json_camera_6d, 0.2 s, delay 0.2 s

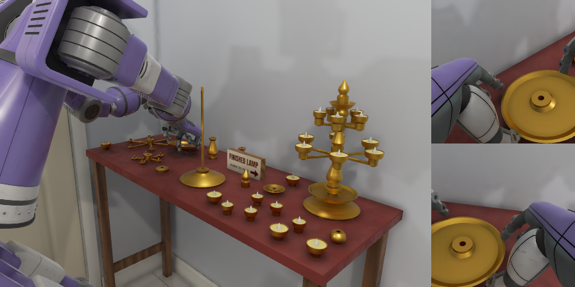R -101 16 1333, -15 83 54, 93 -7 37, 32, tips 17 15 125, 21 83 126, 5 40 64, -10 38 59. L -159 -15 1431, 13 99 0, -85 12 -51, 39, tips 16 -17 124, 22 -101 126, 6 -40 64, -10 -38 59. Base. Camera 431, 1 -96 -29
{"right": {"position": [-0.101, 0.016, 1.333], "rotation": [-0.346, -0.554, 0.757, 0.926, -0.074, 0.370], "gripper": 0.032, "thumb": [0.017, 0.015, 0.125], "index": [0.021, 0.083, 0.126], "middle": [0.005, 0.040, 0.064], "ring": [-0.010, 0.038, 0.059]}, "left": {"position": [-0.159, -0.015, 1.431], "rotation": [0.504, -0.065, -0.861, -0.853, 0.117, -0.508], "gripper": 0.039, "thumb": [0.016, -0.017, 0.124], "index": [0.022, -0.101, 0.126], "middle": [0.006, -0.040, 0.064], "ring": [-0.010, -0.038, 0.059]}, "base": [0.000, 0.000, 0.000]}

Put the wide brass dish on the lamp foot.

{"right": {"position": [-0.105, 0.014, 1.334], "rotation": [-0.354, -0.558, 0.751, 0.923, -0.077, 0.378], "gripper": 0.035, "thumb": [0.015, 0.014, 0.125], "index": [0.021, 0.087, 0.124], "middle": [0.005, 0.040, 0.064], "ring": [-0.010, 0.038, 0.059]}, "left": {"position": [-0.157, -0.015, 1.430], "rotation": [0.507, -0.068, -0.859, -0.851, 0.118, -0.511], "gripper": 0.037, "thumb": [0.021, -0.017, 0.123], "index": [0.022, -0.103, 0.125], "middle": [0.006, -0.040, 0.064], "ring": [-0.010, -0.038, 0.059]}, "base": [0.000, 0.000, 0.000]}
